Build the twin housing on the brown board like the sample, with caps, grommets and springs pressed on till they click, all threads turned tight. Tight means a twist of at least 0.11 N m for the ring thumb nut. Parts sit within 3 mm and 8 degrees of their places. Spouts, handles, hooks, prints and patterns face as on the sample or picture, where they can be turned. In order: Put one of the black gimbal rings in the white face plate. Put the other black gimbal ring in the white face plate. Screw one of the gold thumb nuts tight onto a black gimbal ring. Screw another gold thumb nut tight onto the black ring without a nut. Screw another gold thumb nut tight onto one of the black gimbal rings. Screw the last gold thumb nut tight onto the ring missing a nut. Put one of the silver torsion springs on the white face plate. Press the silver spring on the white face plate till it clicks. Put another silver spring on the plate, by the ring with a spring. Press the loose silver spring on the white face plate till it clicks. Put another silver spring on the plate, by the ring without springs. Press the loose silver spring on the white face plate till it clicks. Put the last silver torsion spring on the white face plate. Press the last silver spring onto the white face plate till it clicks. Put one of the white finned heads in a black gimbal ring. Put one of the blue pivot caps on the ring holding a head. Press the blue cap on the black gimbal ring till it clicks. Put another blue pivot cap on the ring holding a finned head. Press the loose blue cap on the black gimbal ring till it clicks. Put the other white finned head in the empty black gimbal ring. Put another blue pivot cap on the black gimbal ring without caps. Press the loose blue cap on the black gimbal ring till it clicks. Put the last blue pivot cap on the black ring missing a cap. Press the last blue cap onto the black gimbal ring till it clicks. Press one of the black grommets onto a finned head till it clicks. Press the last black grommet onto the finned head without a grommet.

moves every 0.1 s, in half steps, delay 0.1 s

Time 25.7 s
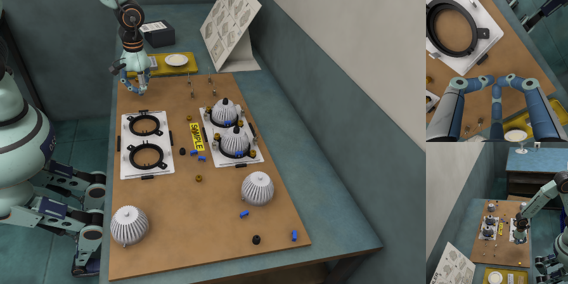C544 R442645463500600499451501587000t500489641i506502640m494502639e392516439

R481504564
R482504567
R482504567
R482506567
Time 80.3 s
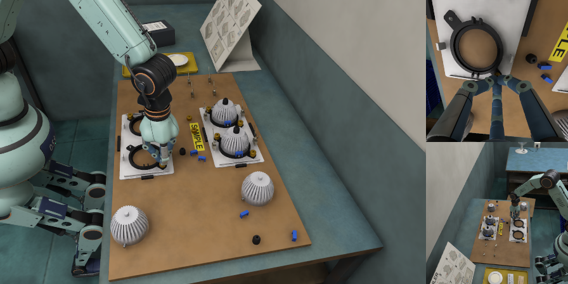C544 R471649388500600500600500496000t500494647i506504647m493504647e412528412

R500500500500384500500
R500500500500382500500
R500502500500390500500i494497497
R500510500500432500500
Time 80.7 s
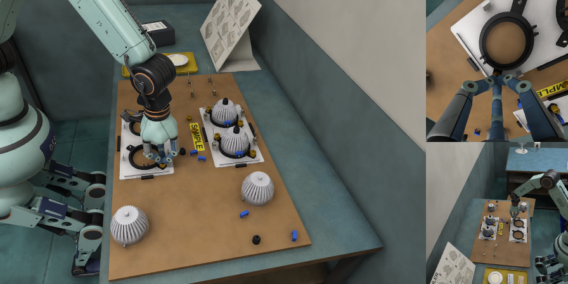C544 R471649388500600500558500582000t500494647i506504647m493504647e412528412

R500518500500482500500
R500516500500546500500t500507496i491495495m509495495
R500516500499596502500t500513492i484490489m516490489
R500516500501616503500t500519489i478487484m522487484
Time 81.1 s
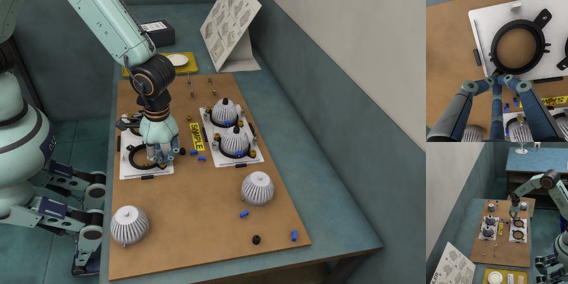C544 R471650388501600500561500579000t500494647i506504647m494504647e412528412

R500516500500622500500
R500516500500620500500t500518490
R500516500500620500500
R500516500499622502500
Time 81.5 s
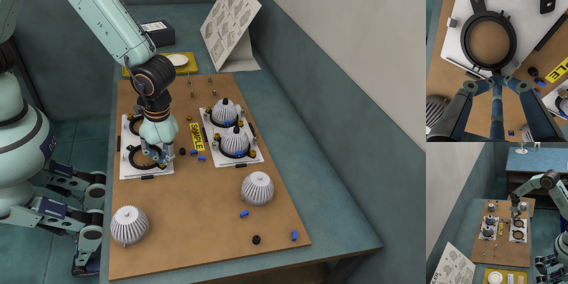C544 R471650388500600500599500514000t500495646i506504646m494504646e412528412

R500516500499620502500
R500516500500620500500
R500516500500620500500
R500516500500620500500
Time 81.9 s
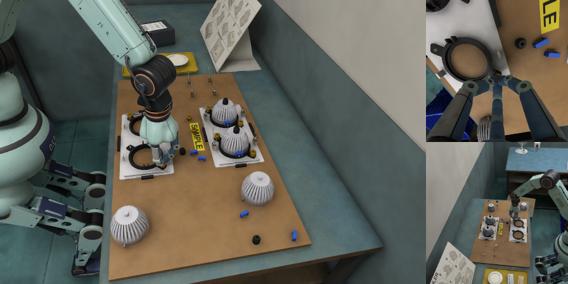C544 R471650388500600500565500424000t500495646i506504646m494504646e412528412

R500516500500622500500
R500516500499622502500
R502516501499620502500
R500516500500620500500
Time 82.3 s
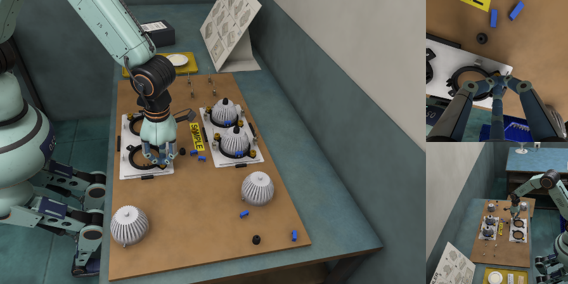C544 R471650388500600500480500402000t500495646i505504646m494504646e412528412

R500516500500622500500
R500516500499620502500
R500516500499620502500
R500516500499622502500
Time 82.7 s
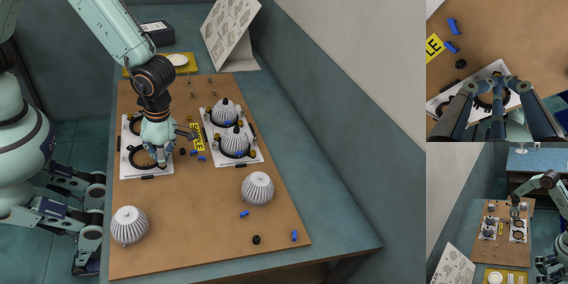C544 R471650388500600500411500454000t500496646i505505646m494505646e412528412

R500516500500614500500
R500516500500572500500
hold
R502516501501506503500
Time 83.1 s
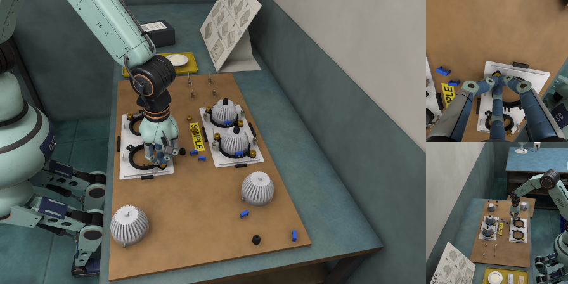C544 R471650388501600500401501515000t500496646i505505646m495505646e412528412

hold
hold
R499506502500502500500
R499496502500494500500
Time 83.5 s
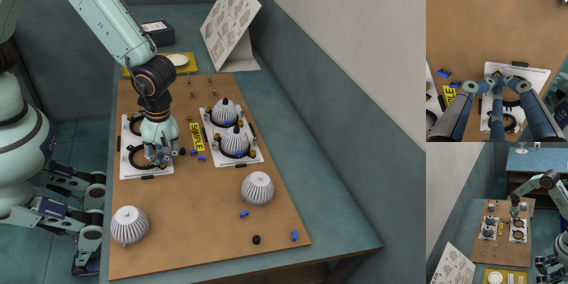C544 R471650388500600500401500517000t500496646i505505646m495505646e412528412

R502496501500452500500
R500496500500406500500
R500498500502386501500
R500500500503382499500
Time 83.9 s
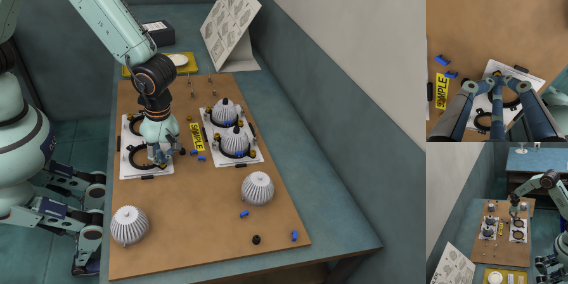C544 R471649388500600499405500470000t500495647i505504647m494504646e412528412

R500500500503382499500
R500500500500380500500
R500500500500382500500
R500500500500384500500t500511494i486490491m514491491
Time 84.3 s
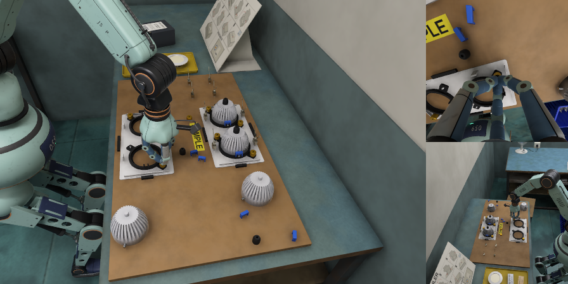C544 R471649388500600500454500411000t500495647i505504647m494504646e412528412

R500500500503384499500t500504498i494496497m505496497
R500500500503382499500t500503498i495497498m504497498
R500500500500382500500i495497497
R500500500500380500500
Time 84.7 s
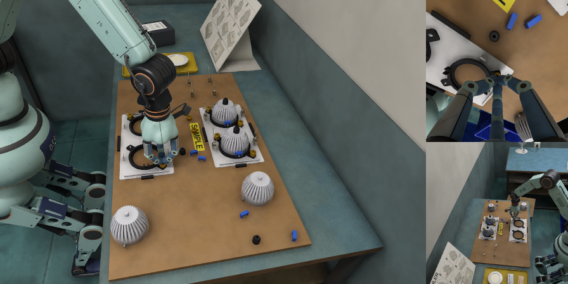C544 R471649388500600500539500408000t500494647i506505647m494505647e412528412

R500500500500382500500m505497497
R500502500500382500500
R500502500502380501500
R500500500502382501500
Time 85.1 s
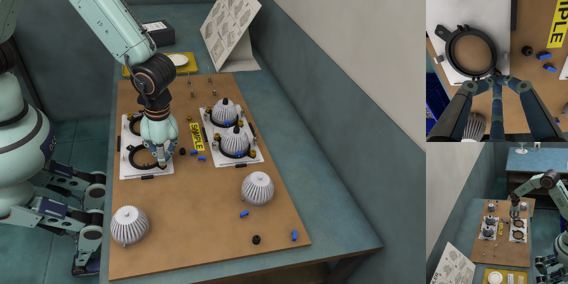C544 R471649389500600500599500484000t500494647i506505647m493505647e412528412

R500500500500380500500
R500500500500382500500
R500500500502382501500
R500500500502382501500
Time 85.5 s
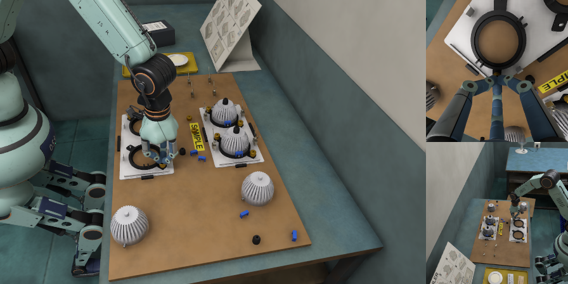C544 R471649388500600500573500568000t500494647i506505647m493505647e412528412

R500500500501384498500i495498497
R500502500501388498500t500504497
R500510500500432500500
R500518500500484500500
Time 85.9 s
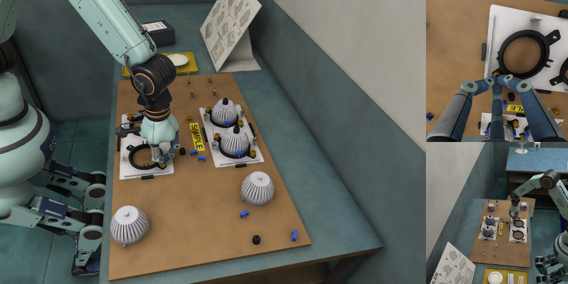C544 R471650388500600500501500600000t500494647i506505647m493505647e412528412

R500516500500546500500t500504498m504498498
R500516500499594502500t500510495i488493493m511494493
R500516500499616502500t500516491i481489487m518490487
R498514499500620500500t500517490i479488485m520488485
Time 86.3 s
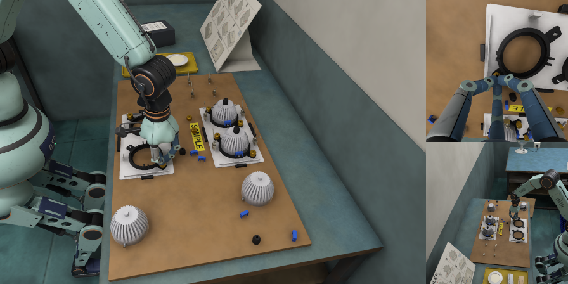C544 R471650388500600500541500591000t500494646i506504646m494504646e412528412

R500514500500622500500m520488486
R500514500500620500500t500517491
R499514502500622500500i479488486
R499514502500622500500i479487486m520487486
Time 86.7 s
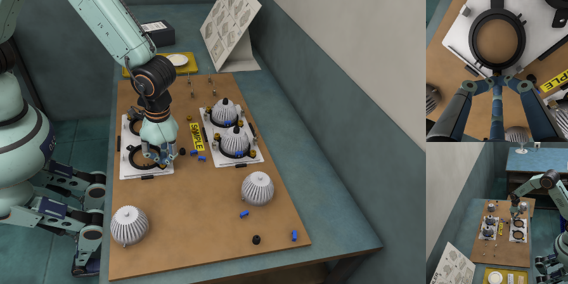C544 R471650388501600500593500536000t500495646i506504646m495504646e412528412

R502514501502620501500
R502514501502622501500
R501514503499622502500
R501516503499620502500
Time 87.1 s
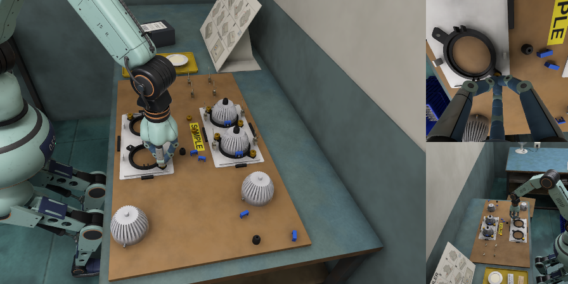C544 R471650388500600500580500439000t500495646i505504646m495504646e412528412

R501516503500620500500
R502514501500622500500
R502514501500620500500
R502516501500620500500
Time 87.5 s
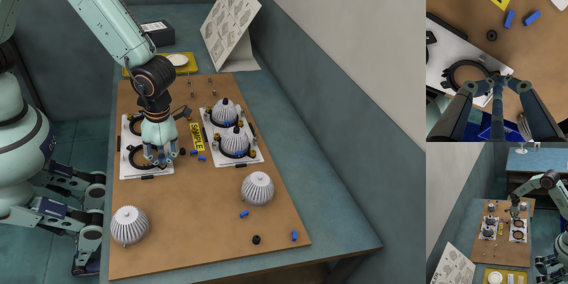C544 R471650388500600500513500401000t500495646i505504646m495504646e412528412

R502516501499622502500
R502514501499620502500
R502516501500620500500
R502516501500622500500
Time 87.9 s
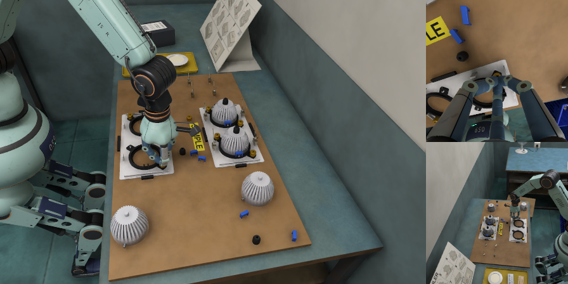C544 R471650388500600500432500427000t500496646i505504646m495505646e412528412

R502516501499620502500
R502514501499612502500
R502514501500572500500
R500514500500528500500
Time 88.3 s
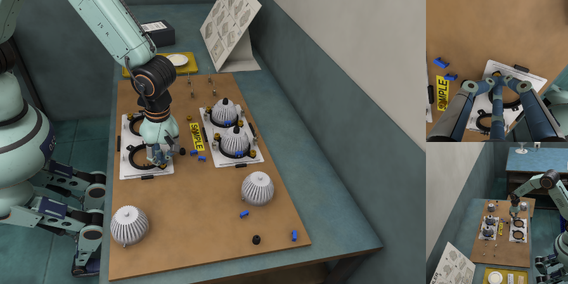C544 R471650388500600500401500512000t500496646i505505646m495505646e412528412

hold
hold
R502504501
R502496501500494500500
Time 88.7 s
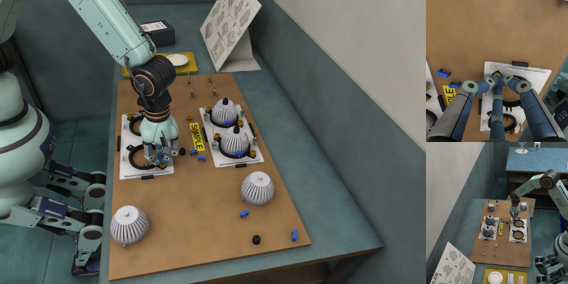C544 R471650388500600500402500517000t500495646i505504647m495505646e412528412

R500496500500452500500
R500496500500406500500t500517490
R500498500502388501500
R500500500502382501500
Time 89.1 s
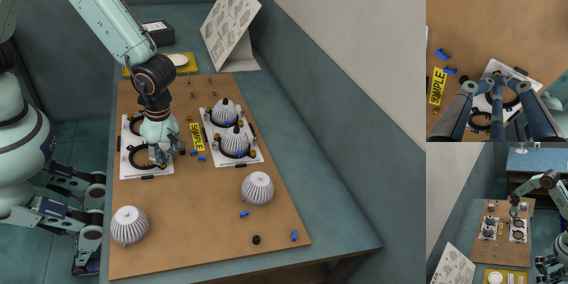C544 R471649389500600500408500460000t500495647i506504647m495504646e412528412

R500500500501382498500
R500500500501380498500
R500500500500382500500
R500500500500382500500t500512494i486491491m514491491
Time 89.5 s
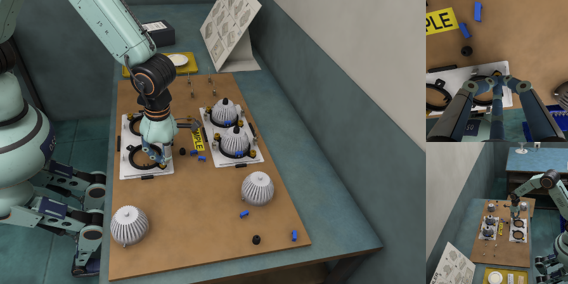C544 R471649388500600500464500407000t500495647i506504647m495504646e412528412

R500500500502382501500t500504498i494496497m505497497
R500500500502382501500t500503498i495497498m504497498
R500502500500382500500i495497497
R500500500501384498500m505497497
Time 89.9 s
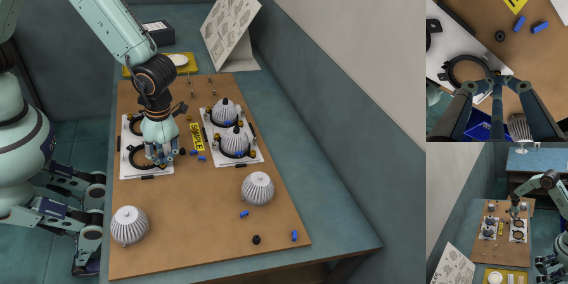C544 R471649388500600500550500413000t500494647i506505648m493505647e412528412

R500500500502382501500
R498500499500382500500
R500500500500382500500
R500500500502382501500
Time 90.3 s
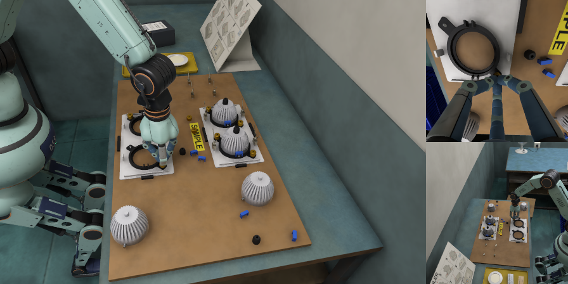C544 R471649388500600500600500495000t500493647i506504647m493505647e412528412

R500502500502380501500
R500500500500384500500
R500500500500382500500i495498497
R500500500500380500500
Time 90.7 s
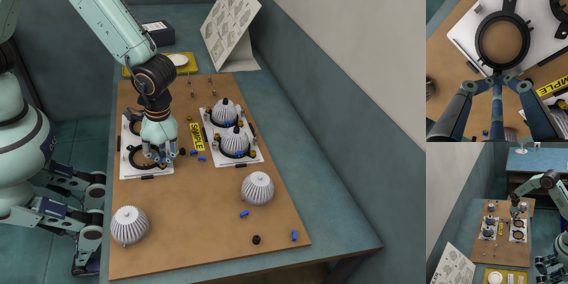C544 R471649388500600500574500568000t500494647i506504647m493505647e412528412

R500500500501382498500
R500502500503390499500
R500510500500434500500
R500518500500486500500
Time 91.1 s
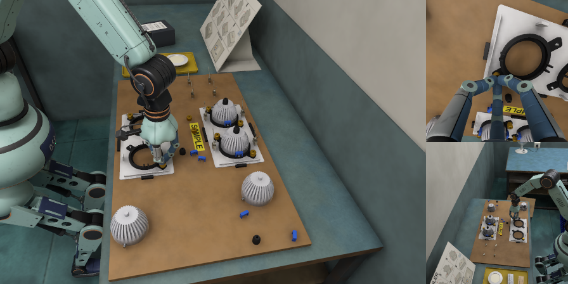C544 R471650388500600500501500600000t500494647i507505647m494505647e412528412

R500516500500546500500t500507497i492495496m508495496
R500516500499594502500t500513493i484491490m515491490
R500516500499614502500t500517490i478487485m521487485
R500516500500620500500t500517490
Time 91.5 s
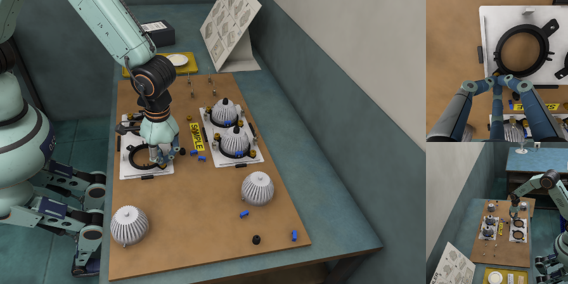C544 R471650388500600500541500591000t500495646i506504646m494505646e412528412

R499514502500622500500
R500514500500622500500
R500514500502620501500t500517490i479487485
R500514500502622501500
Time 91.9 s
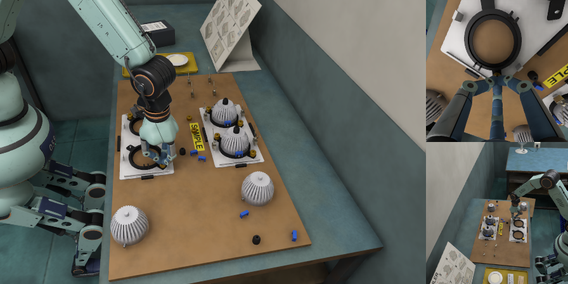C544 R471650388500600500597500524000t500495646i506504646m495504646e412528412

R501514503499620502500
R501514503499620502500
R500514500500622500500
R500514500500620500500
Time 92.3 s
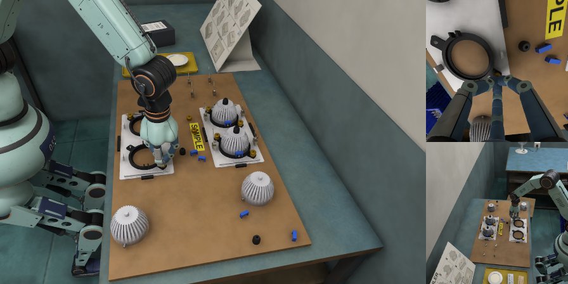C544 R471650388500600500572500431000t500495646i506504646m495504646e412528412

R502514501500622500500
R502514501499622502500
R502514501499620502500
R502514501500622500500
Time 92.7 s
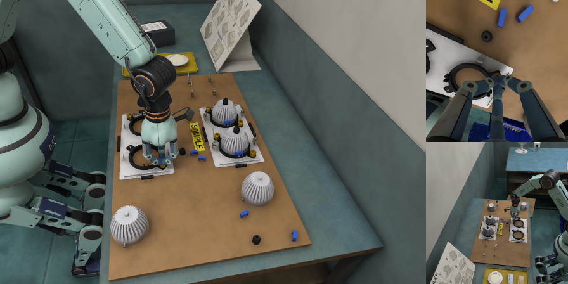C544 R471650388500600500502500400000t500495646i505504646m495504646e412528412

R502514501498620499500
R502514501499620502500
R502514501500620500500
R500514500500622500500
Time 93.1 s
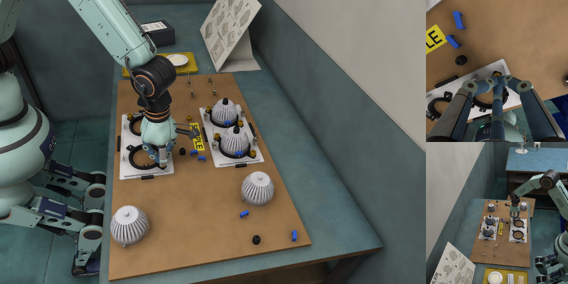C544 R471650388500600500417500445000t500495646i505504646m495505646e412528412

R500514500499622502500
R502514501499612502500
R502514501500570500500
hold
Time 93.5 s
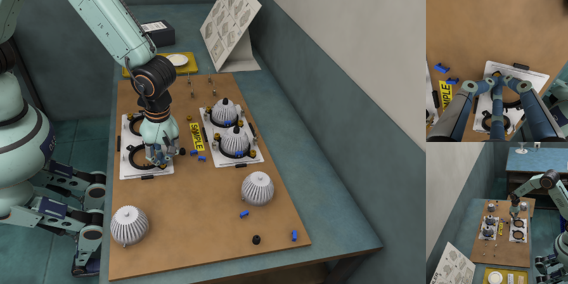C544 R471650388500600500401500512000t500495646i506504646m495505646e412528412

hold
hold
R500504500
R500496500500494500500
R500494500500452500500
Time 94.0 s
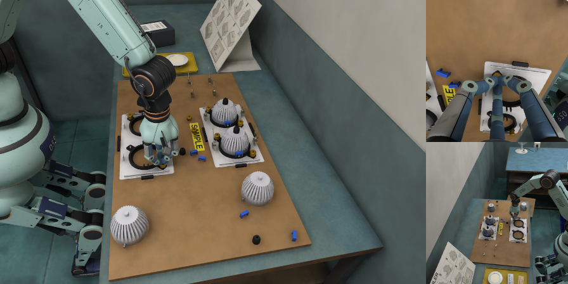C544 R471650388500600500401500516000t500495646i506504646m495504646e412528412

R500496500500408500500m520487485
R500500500500388500500
R500500500502382501500
R500500500502380501500
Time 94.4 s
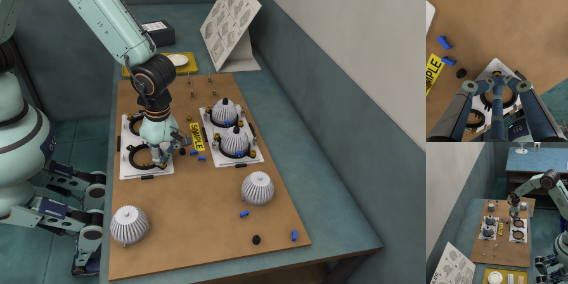C544 R471649388500600500413500450000t500495646i506504646m495504646e412528412

R500500500500382500500
R500500500501382498500
R500500500503382499500t500512494i486491491m514491491
R500500500500382500500t500504498i494496497m505497497
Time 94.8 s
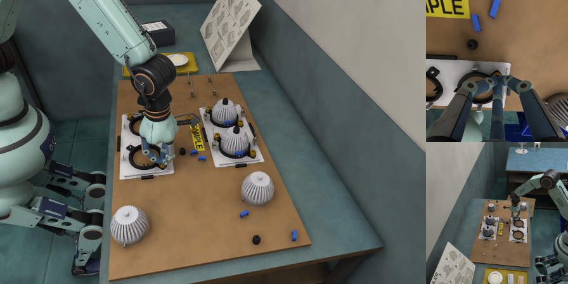C544 R471649388500600500485500401000t500495646i506504646m495504646e412528412

R500500500500382500500t500504498i495497498m504497498
R500500500500382500500t500504498m504497498
R500500500502382501500i495497497
R500500500502382501500m505497497
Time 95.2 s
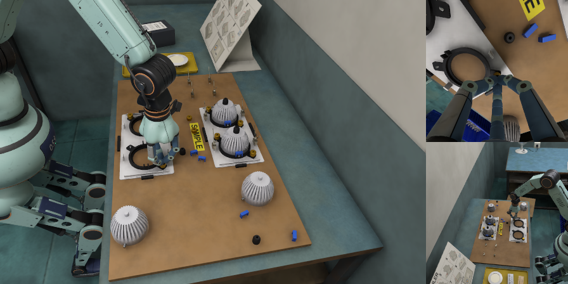C544 R471649388500600500568500426000t500494647i506505647m493505647e412528412

R500500500500382500500
R500500500501380498500i495497497
R500500500502380501500
R500500500502382501500
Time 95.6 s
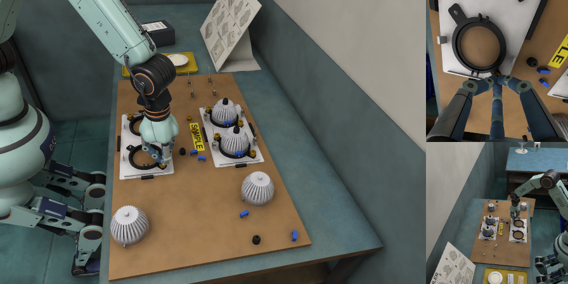C544 R471649388500600500600500508000t500494647i507505647m494505647e412528412

R502500501500384500500
R500500500500382500500t500504497
R500500500500382500500
R500500500501380498500
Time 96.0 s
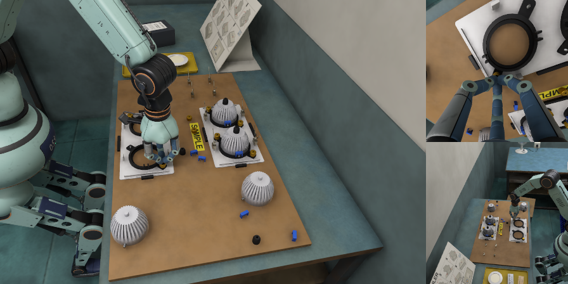C544 R471649388500600500557500582000t500494647i507505647m494505647e412528412

R500502500502390501500t500504498
R500510500500432500500i495498497
R500518500500486500500
R500516500500546500500m504498498
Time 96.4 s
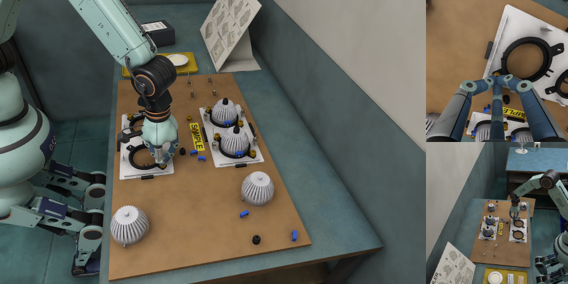C544 R471650388500600500497500600000t500493647i507504647m494504647e412528412

R500516500500594500500t500510495i488494493m511493493
R500516500500616500500t500516491i481489487m518489487
R500514500499620502500t500518490i479488485m520488485
R499514502501622503500m520488486
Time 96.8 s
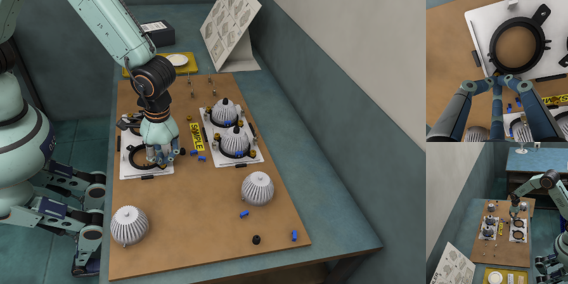C544 R471650388501600500560500580000t500495646i506504646m495504646e412528412

R499514502500622500500i479488486
R501514503500622500500
R501514503500620500500t500517491i479487486m520487486
R501514503500620500500
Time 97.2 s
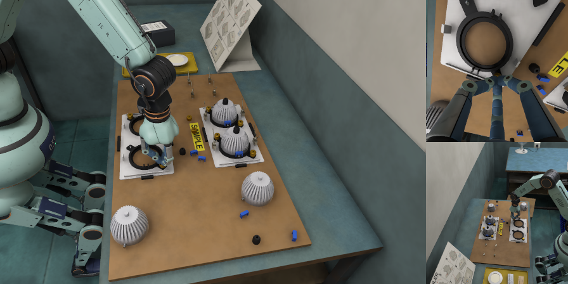C544 R471650388500600500600500491000t500495646i506504646m495504646e412528412

R501514503500622500500
R502514501500622500500i479487485
R502514501500622500500
R502516501500622500500
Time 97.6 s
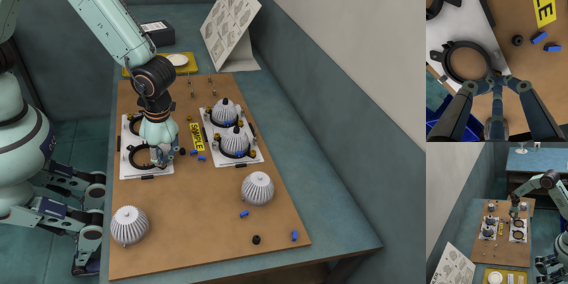C544 R471650388500600500555500417000t500495646i506504646m495505646e412528412

R502516501500620500500
R502518501500622500500
R502522501500620500500
R500526500499620502500
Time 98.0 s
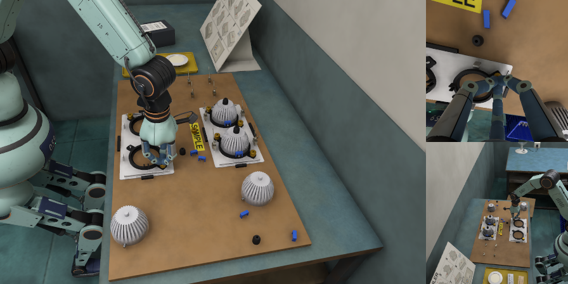C544 R471650389500600500480500402000t500495646i506504646m495505646e412528412

R501530498499622502500t500517490
R501532498499622502500
R500534500499622502500
R500534500499622502500
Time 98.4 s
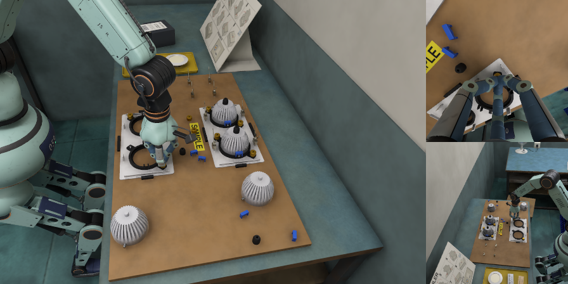C544 R471650389501600500411501454000t500496646i506503646m496505646e413528412

R498534499501616503500
R498534499501572503500
R498534499501528503500
hold
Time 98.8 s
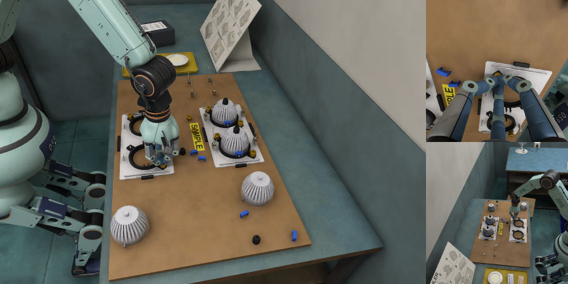C544 R471650389501600500401501516000t500496646i507503646m497507646e413528412

hold
R498526499t500516491i478489486m518486486
R498516499t500509494i485493491m511490491
R499502497t500496498i499501497m498497497
R499490497t500486500i509506500m488503500
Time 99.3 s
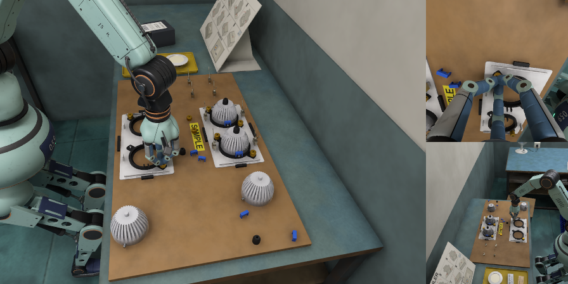C544 R471650389500600500401500517000t500495646i506503646m496506646e412528412

R498488499t500487501i510507501m488504501
hold
Rt500496501i505503501
hold
